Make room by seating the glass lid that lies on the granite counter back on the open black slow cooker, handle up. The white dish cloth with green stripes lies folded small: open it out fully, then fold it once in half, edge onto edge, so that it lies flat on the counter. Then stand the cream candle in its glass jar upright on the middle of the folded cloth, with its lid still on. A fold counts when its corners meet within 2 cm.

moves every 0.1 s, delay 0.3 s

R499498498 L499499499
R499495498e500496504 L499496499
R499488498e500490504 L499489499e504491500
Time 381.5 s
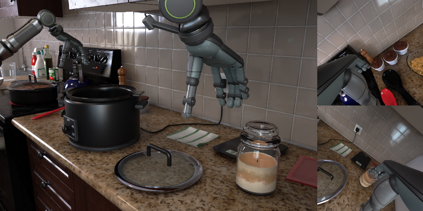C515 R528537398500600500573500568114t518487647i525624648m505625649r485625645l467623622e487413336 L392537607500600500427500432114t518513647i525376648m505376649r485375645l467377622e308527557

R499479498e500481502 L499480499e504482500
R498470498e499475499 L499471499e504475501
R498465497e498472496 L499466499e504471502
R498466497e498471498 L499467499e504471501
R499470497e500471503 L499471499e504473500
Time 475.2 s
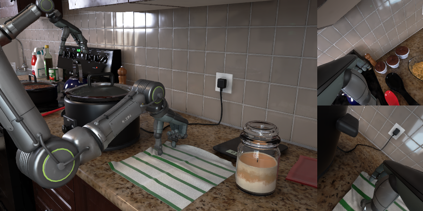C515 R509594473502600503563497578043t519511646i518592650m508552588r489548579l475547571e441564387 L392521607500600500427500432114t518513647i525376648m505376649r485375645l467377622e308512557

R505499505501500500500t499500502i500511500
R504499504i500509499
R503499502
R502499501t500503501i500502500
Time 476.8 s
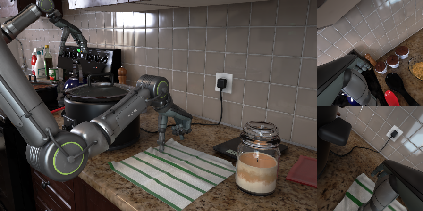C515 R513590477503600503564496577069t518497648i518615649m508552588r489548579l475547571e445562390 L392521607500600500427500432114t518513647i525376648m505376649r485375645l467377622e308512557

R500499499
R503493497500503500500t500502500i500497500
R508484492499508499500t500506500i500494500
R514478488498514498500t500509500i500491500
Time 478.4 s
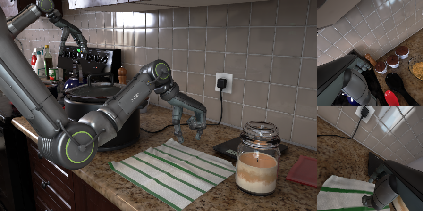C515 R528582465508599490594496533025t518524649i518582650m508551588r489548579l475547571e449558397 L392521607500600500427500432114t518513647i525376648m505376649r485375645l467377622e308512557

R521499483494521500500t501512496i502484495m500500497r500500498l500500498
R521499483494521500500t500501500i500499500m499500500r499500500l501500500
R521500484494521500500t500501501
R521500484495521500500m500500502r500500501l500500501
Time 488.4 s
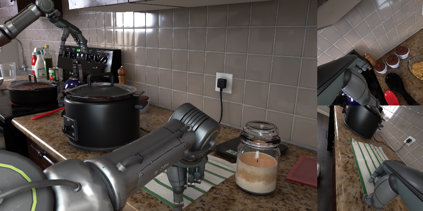C515 R512594395500600500502500600023t518527648i518584649m508552588r488548578l474547570e460540306 L392521607500600500427500432114t518513647i525376648m505376649r485375645l467377622e308512557

R500501504m500500496r500500497l500500497
R499501503t500504500i500497500m500500496r500501497l500500497
R500500503i500498500m500500496r500501497
R500500503t500503500i500498500m500500496r499501497l500501497
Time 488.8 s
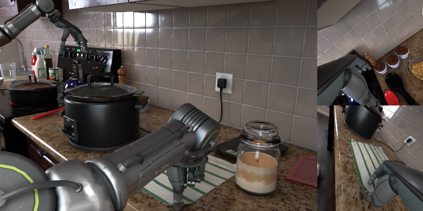C515 R512594396500600500502500600007t519538646i519574647m508552582r489548573l475547566e460541307 L392521607500600500427500432114t518513647i525376648m505376649r485375645l467377622e308512557

R500501504t500505500i500497500m500501497r499501497
R500501505t500505499i500497500l500501498
R500501505t500506499i500497500m500502499r500501498l500501499
R500501504t500506499i500496499r500502499l500501499
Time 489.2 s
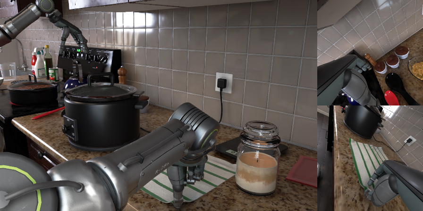C515 R512594397500600500502500600004t518540646i519571647m508552577r489549570l475548563e460542308 L392521607500600500427500432114t518513647i525376648m505376649r485375645l467377622e308512557

R499501504r500502499
R499501504i500498500
R499501504t500504499i500498500
Ri500498500
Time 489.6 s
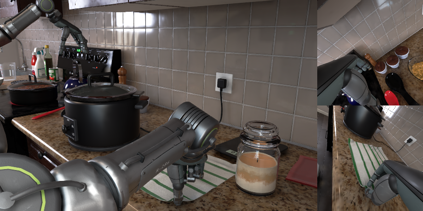C515 R513594399500600500502500600000t518544646i520567647m508553575r488550567l474549561e460543310 L392521607500600500427500432114t518513647i525376648m505376649r485375645l467377622e308512557

Rt501504499
Ri500498499
hold
Rt500504499
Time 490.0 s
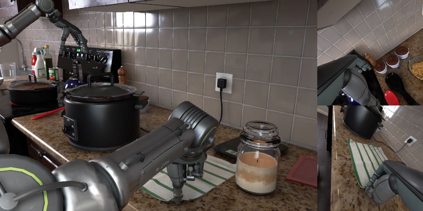C515 R512594400500600500502500600000t518546646i520565647m508554575r488551567l474550561e460543311 L392521607500600500427500432114t518513647i525376648m505376649r485375645l467377622e308512557

Ri500498500
hold
hold
R499500500t501507499i501495499
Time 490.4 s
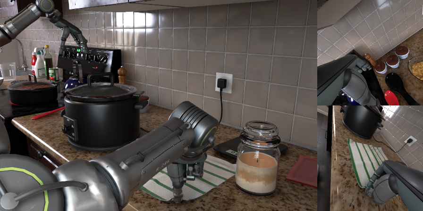C515 R512594400500600500502500600000t518546646i520565646m508554575r488551567l474550561e460543311 L392521607500600500427500432114t518513647i525376648m505376649r485375645l467377622e308512557

Rt501510497i501493497
Rt501511497i501492497
R500500500i501491497
R500499499t501511497
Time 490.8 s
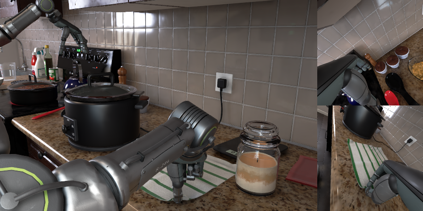C515 R512594400500600500502500600000t518546646i520564647m508554575r488551567l474550561e460543311 L392521607500600500427500432114t518513647i525376648m505376649r485375645l467377622e308512557

hold
Ri502490496
Rt501512496i502489496
hold
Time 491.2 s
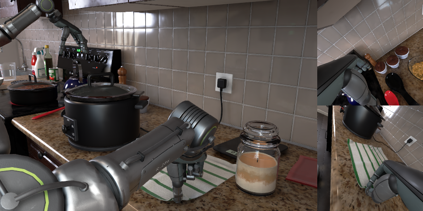C515 R512594400500600500502500600000t518547646i520565647m508554575r488551567l474550561e460543311 L392521607500600500427500432114t518513647i525376648m505376649r485375645l467377622e308512557

hold
R499499500
Rt501514495i502486495
Rt502516494i503484494
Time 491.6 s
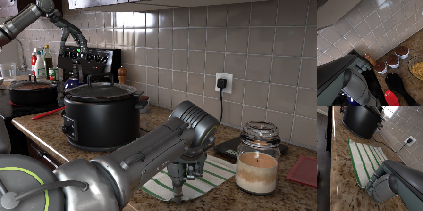C515 R513594400500600500502500600000t518548647i520565648m508554575r488551567l474550561e460543311 L392521607500600500427500432114t518513647i525376648m505376649r485375645l467377622e308512557

R499498499t502517493
Rt502518493i503484493
R499496499
R496489502500498499500
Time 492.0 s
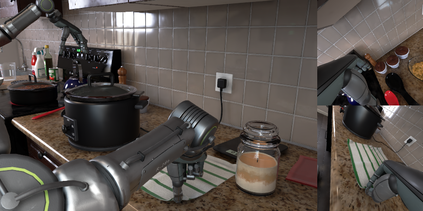C515 R513594400500600500502500600000t518547647i520564648m508554575r488551567l474550561e460543311 L392521607500600500427500432114t518513647i525376648m505376649r485375645l467377622e308512557

R493480505500496497500
R488469509499492495500
R485463512498489494500
R485465512498488495500
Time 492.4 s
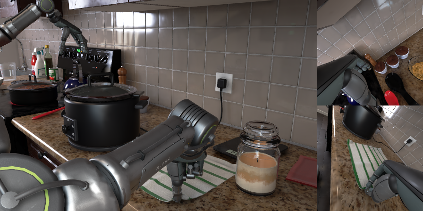C515 R512593400500600500501500600000t519547647i521564648m508554575r488551567l474550561e461543311 L392521607500600500427500432114t518513647i525376648m505376649r485375645l467377622e308512557

R487473510498490496500
R492484506499493498500
hold
R498497501
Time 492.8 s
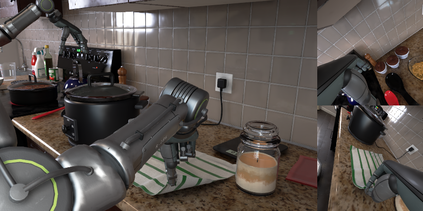C515 R509583404506600499491502600000t519547647i521564648m508554575r488551567l474550561e464541311 L392521607500600500427500432114t518513647i525376648m505376649r485375645l467377622e308512557

hold
hold
hold
hold
